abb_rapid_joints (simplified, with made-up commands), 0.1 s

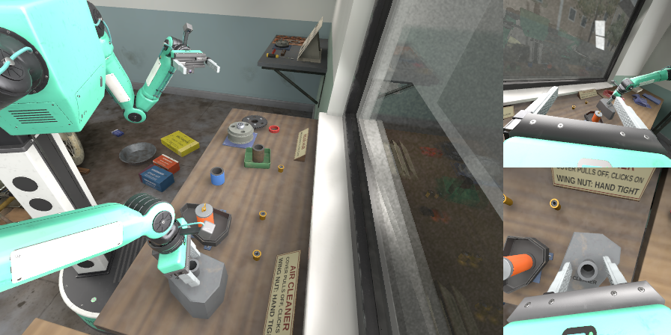R joints 25 89 -60 126 -127 52 51, 405 -443 843, 28 0 -96, -1 -100 0, 61. L joints 5 17 1 139 -103 67 -19, 449 104 1118, 44 -90 -7, -89 -44 14, 110. Torso joints 672. Camera 478 -768 1414, 13 75 -64, 99 -15 2
T_ROB_R: MoveAbsJ [25.4,89.0,-59.7,126.5,-127.1,52.4,51.0], v10, fine, tool0;
T_ROB_R: g_MoveTo 61.3;
T_ROB_L: MoveAbsJ [5.3,17.2,0.7,139.5,-103.4,67.0,-19.4], v10, fine, tool0;
T_ROB_L: g_MoveTo 110.0;
Set_torso [672.2];

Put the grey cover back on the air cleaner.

T_ROB_R: MoveAbsJ [25.1,88.6,-59.9,126.2,-128.0,52.4,51.4], v50, fine, tool0;
T_ROB_L: MoveAbsJ [5.2,17.2,0.7,139.5,-103.4,66.9,-19.5], v10, fine, tool0;
